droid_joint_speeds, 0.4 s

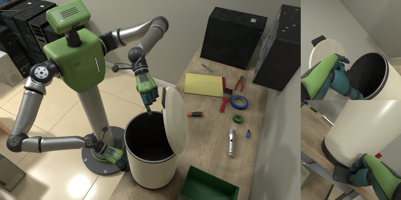R joints 51 52 -73 108 -163 37 -124, 585 -151 909, 35 16 -92, 84 38 38, 0, tips 13 47 122, 22 51 126, 4 51 125, -12 51 122, -28 53 110. L joints 120 29 -97 96 -113 50 -129, 627 -8 1303, 43 -14 -89, -76 47 -44, 68, tips 16 10 124, 15 -103 124, 6 -44 74, -10 -42 64, -21 -39 59. Camera 1016 -365 1966, -47 45 -76, 70 72 -1

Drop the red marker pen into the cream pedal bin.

[0.08, 0.04, 0.00, 0.08, 0.10, 0.06, -0.03, 1.00, 0.000, 0.000, 0.000, 0.000, 0.000, 0.000, 0.000, 0.000, 0.000, 0.000, 0.000, 0.000, 0.000, 0.000, 0.000, 0.20, 0.58, 0.10, 0.62, 0.17, 0.19, -0.05, 0.25, -0.001, 0.002, 0.000, 0.000, 0.000, 0.000, 0.000, 0.000, 0.000, 0.000, 0.003, 0.001, 0.000, 0.000, 0.000]
